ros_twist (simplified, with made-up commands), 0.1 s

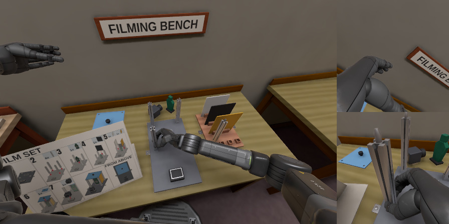R 390 94 74, -16 63 -76, 96 27 2, 14, tips 16 30 124, 24 60 125, 6 60 125, -10 42 57, -22 42 52. L 454 387 495, 59 -73 -34, -74 -66 12, 96, tips 15 12 123, 21 -106 124, 4 -106 125, -13 -107 122, -28 -104 102. Base. Head 4 49. Camera 69 7 691, 65 4 -75, 7 -100 0

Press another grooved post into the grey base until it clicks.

right_twist: {linear: {x: -0.001, y: -0.002, z: -0.024}, angular: {x: 0.00, y: 0.00, z: 0.00}}
right_gripper: {position: 0.000}
right_thumb: {thumb_x: 0.000, thumb_y: 0.000, thumb_z: 0.000}
right_index: {index_x: 0.002, index_y: -0.015, index_z: -0.002}
right_middle: {middle_x: 0.004, middle_y: -0.014, middle_z: -0.002}
right_ring: {ring_x: 0.000, ring_y: 0.000, ring_z: 0.000}
right_little: {little_x: -0.009, little_y: 0.008, little_z: -0.012}
left_twist: {linear: {x: -0.005, y: 0.000, z: 0.002}, angular: {x: 0.00, y: 0.00, z: 0.00}}
left_gripper: {position: 0.096}
left_thumb: {thumb_x: 0.000, thumb_y: 0.000, thumb_z: 0.000}
left_index: {index_x: 0.000, index_y: 0.000, index_z: 0.000}
left_middle: {middle_x: 0.000, middle_y: 0.000, middle_z: 0.000}
left_ring: {ring_x: 0.000, ring_y: 0.000, ring_z: 0.000}
left_little: {little_x: 0.000, little_y: 0.000, little_z: 0.000}
cmd_vel: {linear: {x: 0.000, y: 0.000}, angular: {z: 0.00}}
head: {pan: 0.00, tilt: 0.00}
